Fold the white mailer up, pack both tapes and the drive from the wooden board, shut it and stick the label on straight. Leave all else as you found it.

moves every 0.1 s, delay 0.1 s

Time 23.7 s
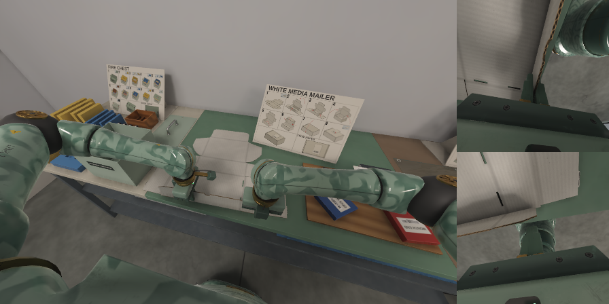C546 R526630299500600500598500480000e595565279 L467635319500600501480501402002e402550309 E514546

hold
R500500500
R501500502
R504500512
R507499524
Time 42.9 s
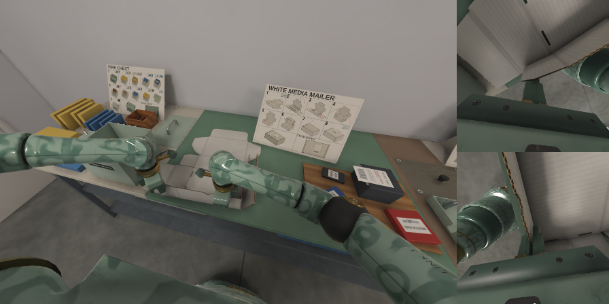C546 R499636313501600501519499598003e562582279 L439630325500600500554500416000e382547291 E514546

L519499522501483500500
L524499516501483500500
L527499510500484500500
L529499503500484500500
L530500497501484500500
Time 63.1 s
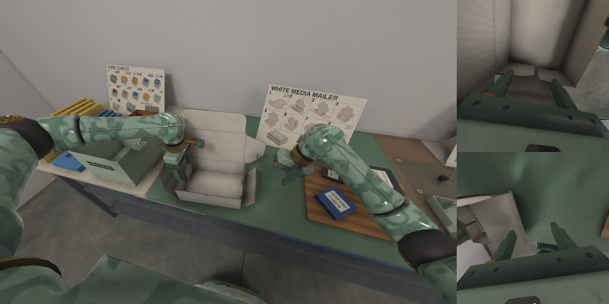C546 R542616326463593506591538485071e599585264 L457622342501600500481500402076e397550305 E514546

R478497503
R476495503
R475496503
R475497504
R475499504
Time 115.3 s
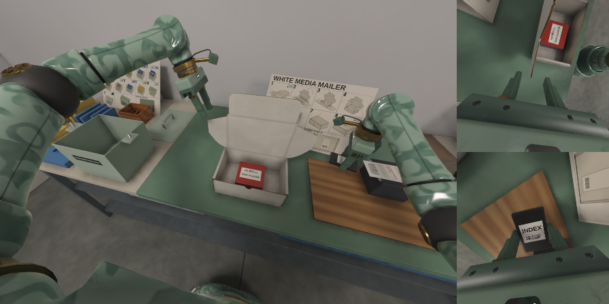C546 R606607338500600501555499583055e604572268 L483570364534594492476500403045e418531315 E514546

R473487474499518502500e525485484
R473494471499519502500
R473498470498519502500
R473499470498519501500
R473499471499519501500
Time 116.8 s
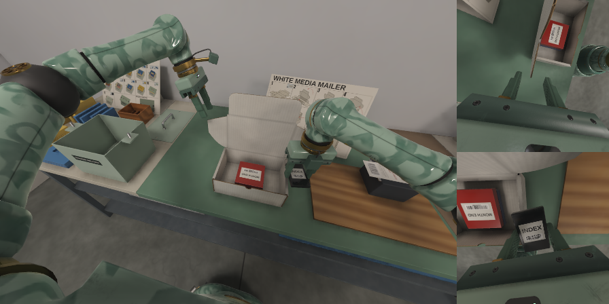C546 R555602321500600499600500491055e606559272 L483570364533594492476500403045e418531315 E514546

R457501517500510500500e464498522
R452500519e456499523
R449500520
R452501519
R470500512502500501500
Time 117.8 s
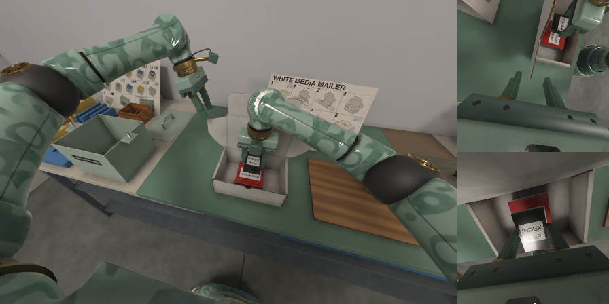C546 R523602334499600500597501475055e577558286 L483570364533594492476500403045e417531315 E514546

R500513500
R500526500
R499528500
R499523499
R499519499
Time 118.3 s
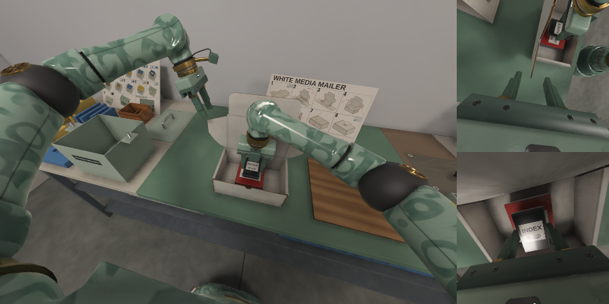C546 R523611334500600500597500475055e576563285 L483570364533594492476500403045e418531315 E514546

R500515499
R500507500
R500502499500500500525
hold
R500499499
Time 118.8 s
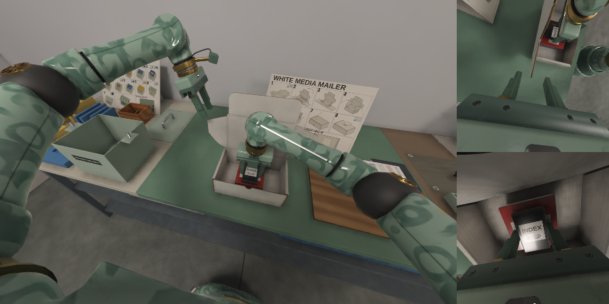C546 R523618334500600500597500475057e576567284 L483570364533594492476500403045e418531315 E514546

hold
R500496499
R501477496e504490502
R502457492e510478505
R509451489502497501500e520474503
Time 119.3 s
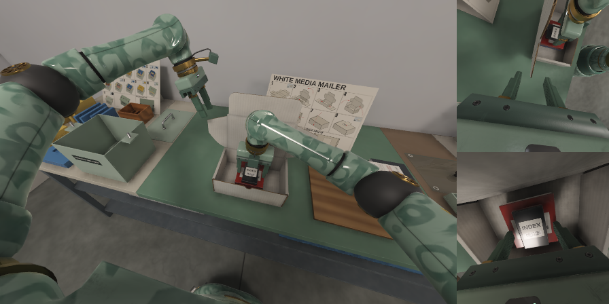C546 R523614333499600500597501475080e577565284 L483570364533594492476500403045e418531315 E514546

R517454488504492502500e530478497
R525461489508484505500
R529468489513477508495
R532474489515473509500
R534477489515472508490e539521469
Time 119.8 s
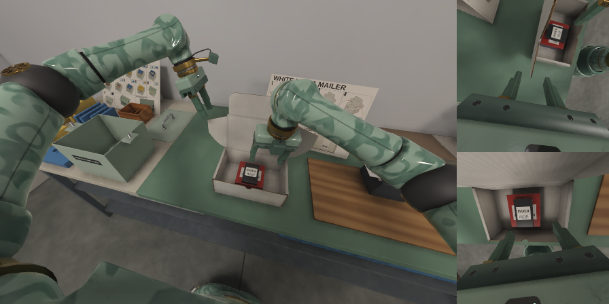C546 R533591328490599512599510498075e594558280 L483570364534594492476500403045e418531315 E514546

R535477489515473508500e535523466
R535478489515473509491e530522465
R535480492515473509500e524521466
R537481497516473508491e518519469
R537485506516473508500e508518478
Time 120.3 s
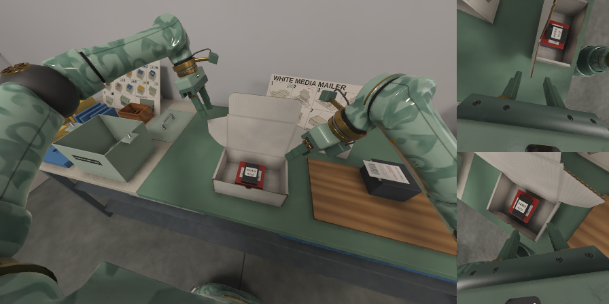C546 R551579322463589528584519551056e612570262 L483570364534594492476500403045e418531315 E514546

R536490514515473509500e500516489
R534495522515473509500e492511501
R532499528515473508500e487504512
R531501531515476507500e485494521
R529502530513480507497e485487524
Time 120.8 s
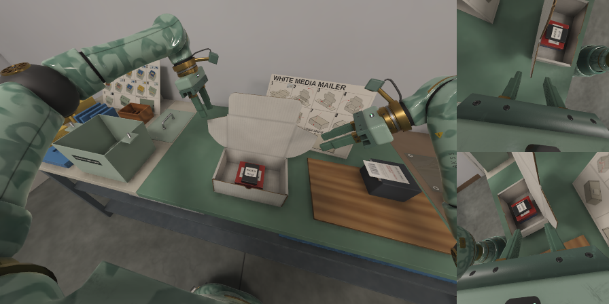C546 R571574331434571524544510589047e611576258 L483570364533594492476500403045e417531315 E514546

R518501518508488504497
R505500506
hold
hold
hold
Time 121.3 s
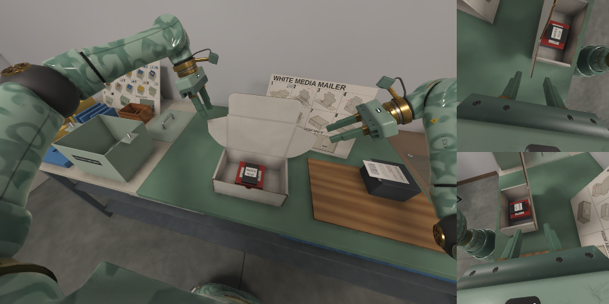C546 R578575339425564519525500597044e607572265 L483570364533594492476500403045e418531316 E514546

hold
R500500499 L500500499
R500501499e498497499 L500501499e501498499
Re496494498 Le501495498
R500500500e494491498 Le501493498
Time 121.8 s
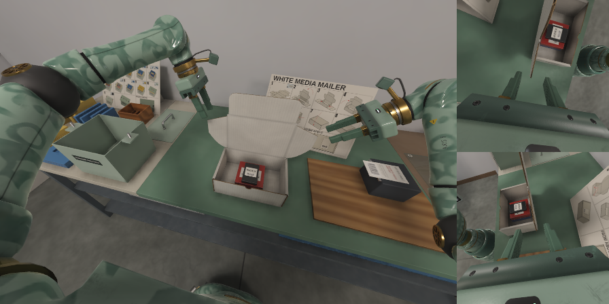C546 R578576339426564519525500597044e607573265 L483571364533594492476500403045e418532315 E514546

Re493490498 Le501493498
Re493488497 Le502491497
R500500499e493488497 Le502491497
R501499499e493489497 L499499499e501492497
Re495491498 Le501493498
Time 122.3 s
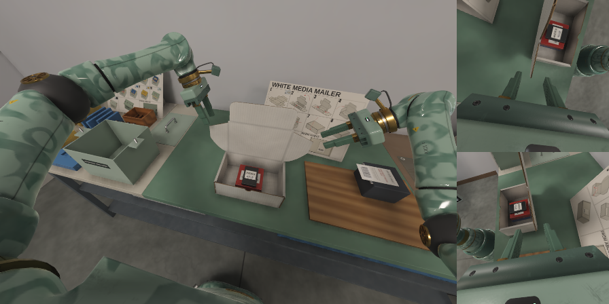C546 R579585343425564519525500597044e604576266 L484580368533594491476500403045e419536317 E514546

R499499500e497493499 L500499499e501494498
Re498496500
hold
hold
R498500500 L500501500
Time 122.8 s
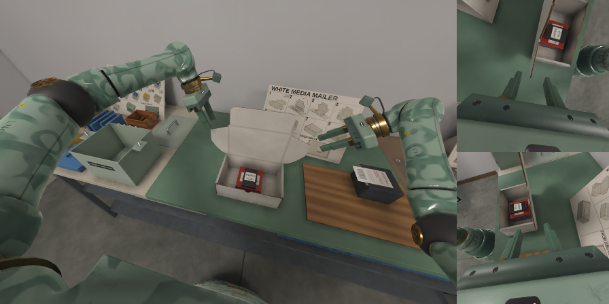C546 R580589344426564519525500597044e603577267 L484584369533594492476500403045e420538318 E514546

R489508502 L504511499
R479517505499500500500 L508522498499500501500
R475521508 L509528498
R476519508 L509527499
R485511504500500500500 L506515499
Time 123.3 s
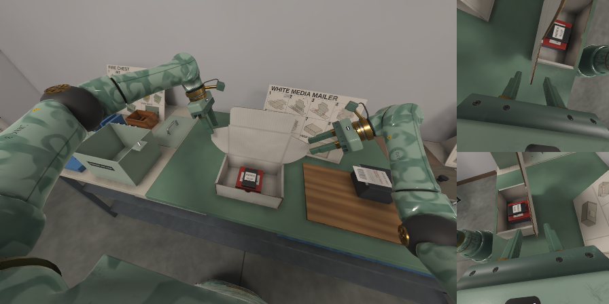C546 R572595346426564518525501597044e598581268 L487593368532594491476498403045e423542318 E514546

R495503500 L502504499
hold
hold
R500499500500500500460 L500499499500500500460
R500499500500500500460 L500499499500500500460
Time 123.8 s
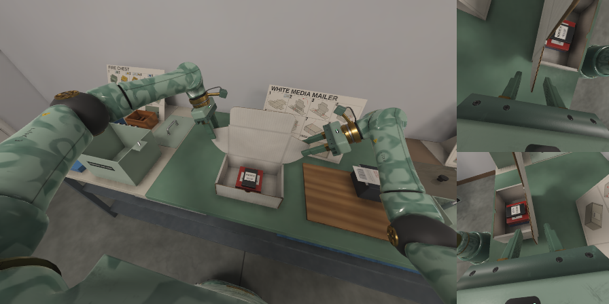C546 R568598347426564518525501597044e595582269 L489597368533594491476499403045e424544319 E514546

R500499499500500500465 L500499499500500500460
hold
hold
hold
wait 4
R499499495500507500500 L499499496500492500500
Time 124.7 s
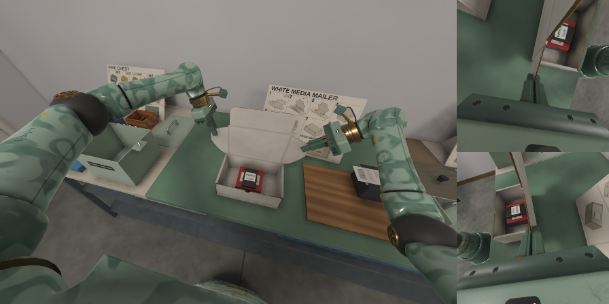C546 R568598347426564518525502597002e595582269 L489597368533594491476499403002e423544318 E514546

R497499492500515500500 L499499493500484500500
R496499490501518500500 L499499491500482500500
R495499491501518500500 L499499491499482500500
R495499493500518500500e495521479 L499499492499481500500
R495499493500517500500e493519482 L500499492499481500500
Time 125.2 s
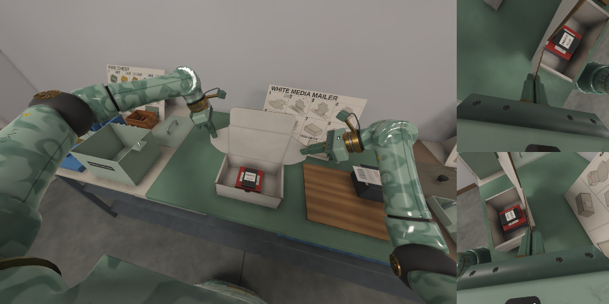C546 R567598344435565539552501585002e596592258 L488597365534594501504500400002e416543316 E514546

R494499493500517500500e493518482 L501499491499481501500
R494499493500518500500e492516483 L501499491499482501500
R493498494500518500500e490514485 L502499492499482501500
R493499494500517500500e488513487 L502500492499482501500
R493499495501517500500 L503500492500482501500
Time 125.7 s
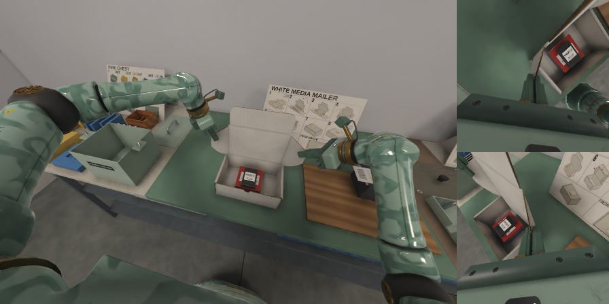C546 R564598340452565559578502562002e592602248 L489596361531594512539499408002e412540315 E514546

R493499495501517500500 L503499492500482501500
R492498496500518500500 L504499492499481501500
R492498496500518500500 L504499493499481501500
R492499497500517500500 L505500494499482501500
R492499497501517500500 L505500494499482501500e509489503
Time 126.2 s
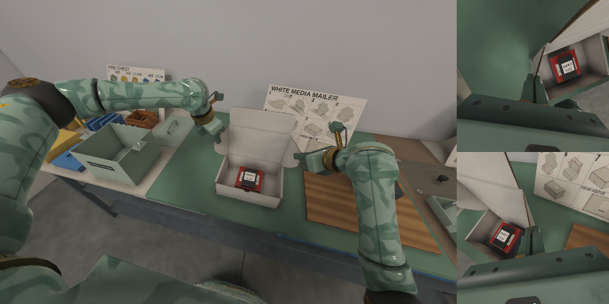C546 R560598338476566571595501532002e584608244 L492596357525594523568500427002e412537315 E514546

R492499498501517500500 L505500494500482501500
R492498498501517500500 L505500494500482501500
R493498499500518501500 L506500495499481501500
R493499499501518501500 L506500495500482501500
R493500497504517500500 L505502494503483499500
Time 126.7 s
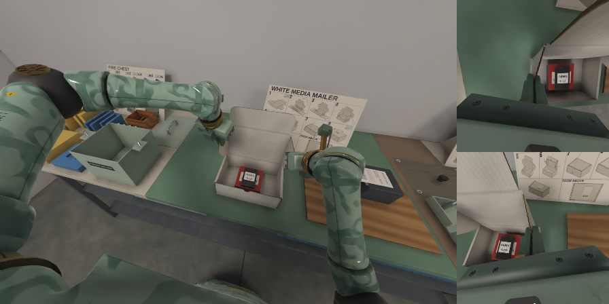C546 R556598338501566575600500498002e569611244 L495596354515594529589500454002e418532317 E514546

R492501494507516499500 L504503491506484498500
R492503492510515499500 L503504490508484498500
R493505492512513499500 L502506489510485497500
R494506491513510498500 L501508489512489496500
R496507489515507498500 L499509488514493496500
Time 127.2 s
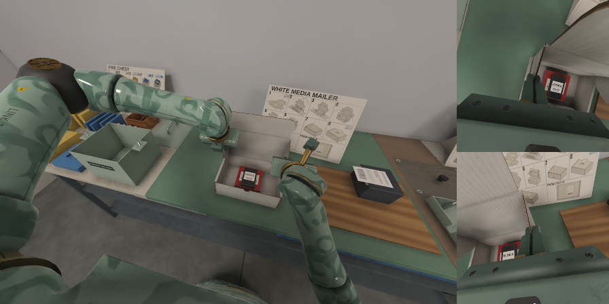C546 R551601335525553581596501471003e562614238 L498599349510588547598499481002e423530318 E514546

R497509488516503497500 L497511488516497496500
R499511487517499496500e533503473 L495513488517500497500
R499512487517498495500e532500475 L494514488517501498500
R499513488516498495500e525498477 L495515489517502498500
R499514489516498495500e519498481 L495516491517502498500e502532500
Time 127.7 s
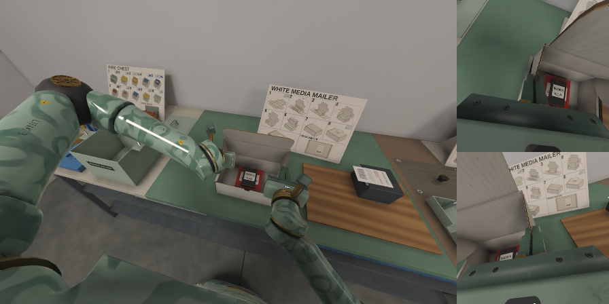C546 R550606329529522593595502470003e575616224 L496604343516568572598497481002e423537318 E514546

R499515490515498496500e514498485 L495516491516501498500e499540497
R499510494509499498500 L497510494510500498500
R499503497503499500500 L498504498
hold
R500500499
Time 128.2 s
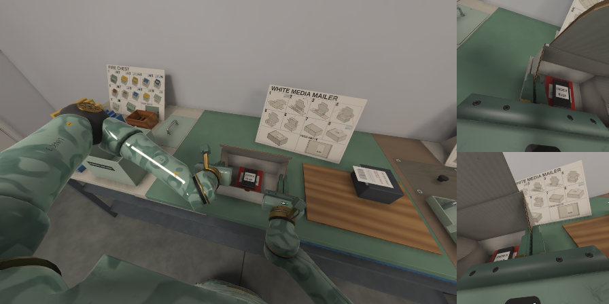C546 R549611326528504596596501472002e581615218 L495609341520553582597498478002e423550318 E514546

L499501500500499501514
hold
R500500499501500501500
hold
L500497497
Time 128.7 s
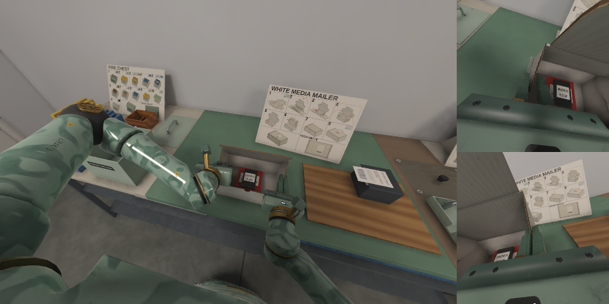C546 R549611326527504596596502472002e581615218 L495610341519553582598498479016e423550318 E514546

R500499499 L497489483e490515495
L491481473499501501509e481524489
L482480486494507509500e471494491
L475483505489513517516e463460492
L471484514486516520500
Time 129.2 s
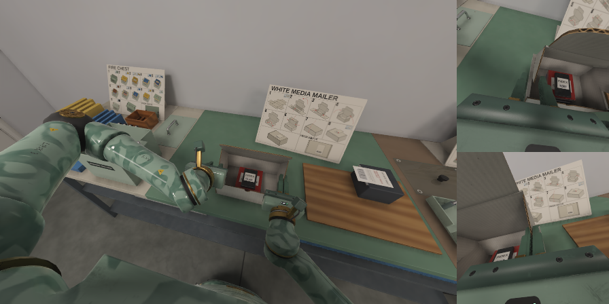C546 R549611326528504596596502472002e581615218 L490602335519560578596506472034e415553315 E514546

L471483514485517521510
L478481514485518520500
L489478514485519518511
L504473514485521516500
L518470514486523515511
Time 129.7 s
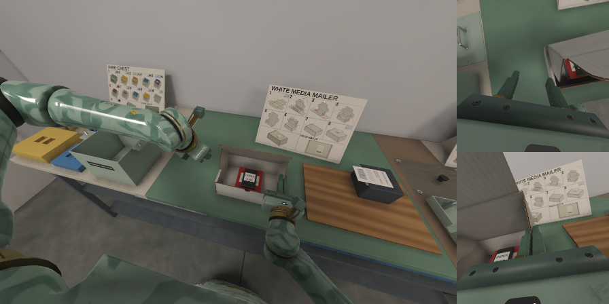C546 R550611326528504596596501472002e581615218 L479592342515585551574525438055e401531308 E514546

L524468513486524514500
L524467513486524514511
L523467513486524513500
L524469511487524512507
L531477503489521509500
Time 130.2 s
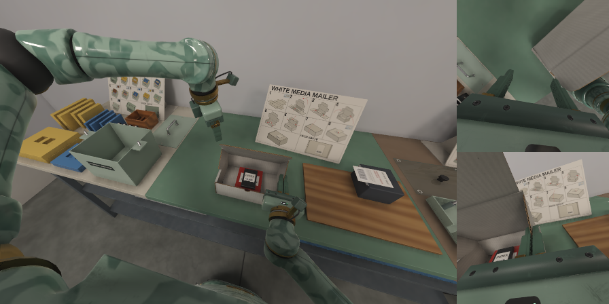C546 R549611326528504596596501472002e581615218 L491575350507597521532518407084e417518313 E514546

L540486495492518506505
L546494489495516504500
L548498486496515503506
L548499486496515502500
L547501486496515502505
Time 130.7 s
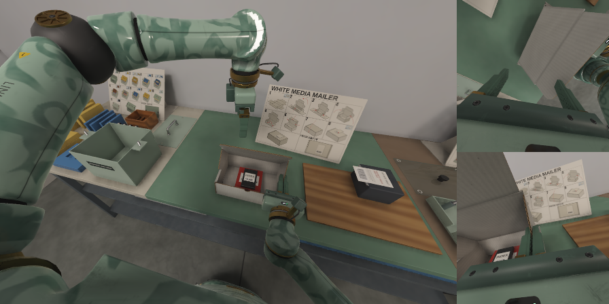C546 R549611326528504596596501472002e581615218 L514570346502600506498506400095e443515317 E514546

L540513488496515502500
L530523491497514501500
L516519495498508500500
L504507498500503500500
hold
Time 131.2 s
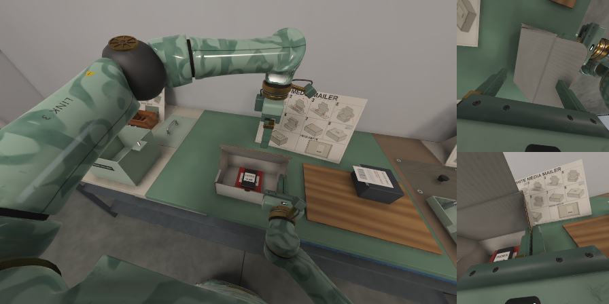C546 R549611326528504596596501472002e581615217 L530577341499600500476499403100e463522316 E514546

hold
hold
hold
L499507491
L498514482500501500500
L496519481
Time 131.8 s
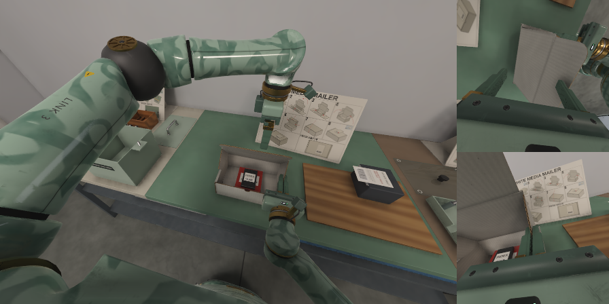C546 R549611326528504596596501472002e581615218 L530578340500600500476500403100e462523317 E514546

L496521484
L497524488
L498527492500500500487
L498527495
L499527499501500500482
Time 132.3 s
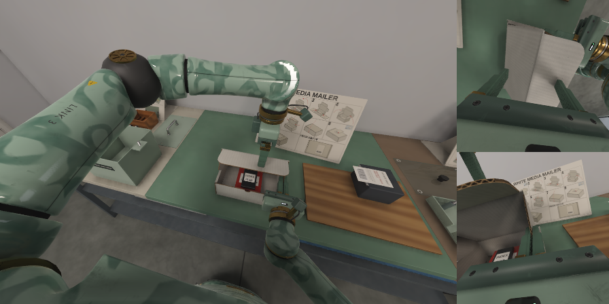C546 R549611326528504596596502472002e581615218 L529589333500600500475500403086e459528319 E514546

L500527502
L500524506
L500516504
L500507502
hold
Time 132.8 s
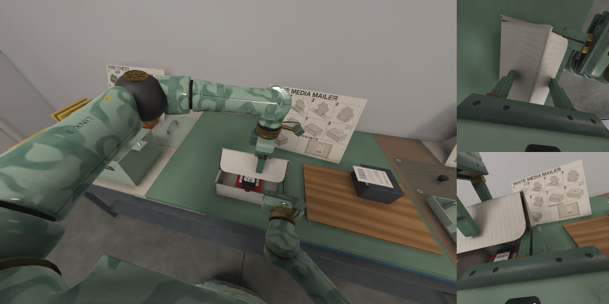C546 R549611326528504596596502472002e581615218 L529601334500600500475500403069e459535319 E514546

hold
R500499499501500501514
hold
hold
hold
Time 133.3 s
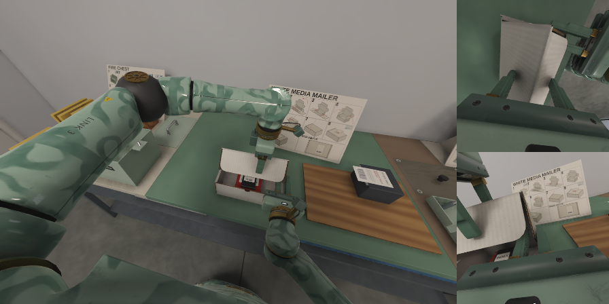C546 R550611326528503596596502472016e581615218 L529601334500600500475500403069e459536320 E514546

R499500497
R495499483
R495497470
R514491472
R537486482500500501500e535487481 L500502501
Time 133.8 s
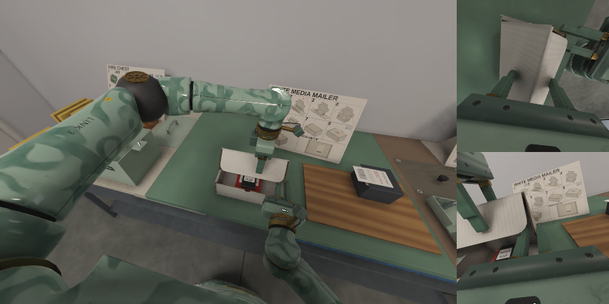C546 R548610319527503596596503473016e581615212 L529601334500600500475500403069e459536319 E514546

R548486489499500511500e539483482 L500506501502500500500
R550489492499501522504e532483480 L500511500504500499500
R549493496499503528500e527484482 L499513499506500498500
R549497500499504530506e524483486 L499514499506500498500
R549502504499505531500e522484489 L499515501506500499500
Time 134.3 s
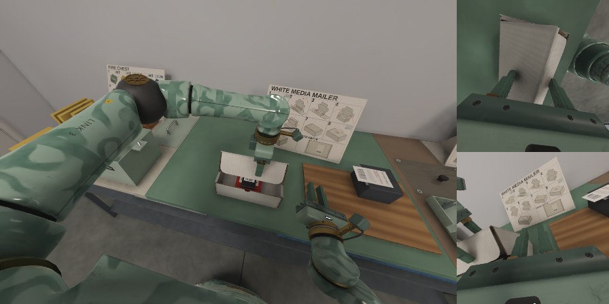C546 R572605313527512596591529471020e599607201 L529605333501600505475505403069e458537320 E514546

R549505507500506531506e520485492 L499516501506500499500e500504500
R549507508499507531500 L500516502506500499500
R549506508499507531504 L500515502505500499504
R549507508499508530500 L499516501503500499500
R549508508499510530500e518484503 L499517500501500500512
